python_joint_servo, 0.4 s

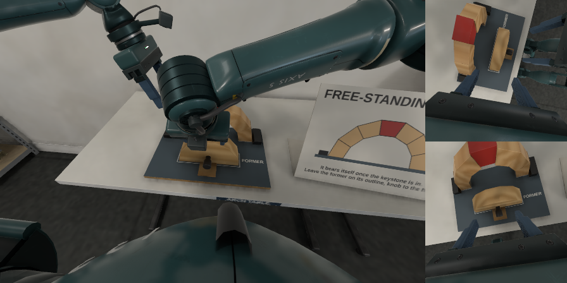R joints 115 5 -97 114 -97 85 -70, 377 54 181, 49 1 -87, 0 -100 0, 80. L joints 121 47 -105 97 124 -80 -43, 463 166 250, 1 -34 -94, -100 -1 -1, 72. Torso joints 265. Base. Camera 109 8 452, 69 7 -72, 9 -100 0
right.servo_j([2.012, 0.082, -1.696, 1.992, -1.697, 1.477, -1.223])
right.gripper.move(0.080)
left.servo_j([2.112, 0.828, -1.839, 1.686, 2.170, -1.400, -0.742])
left.gripper.move(0.072)
torso.move(0.265)
base.move(0.000, 0.000, 0.000)

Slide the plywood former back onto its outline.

finish()
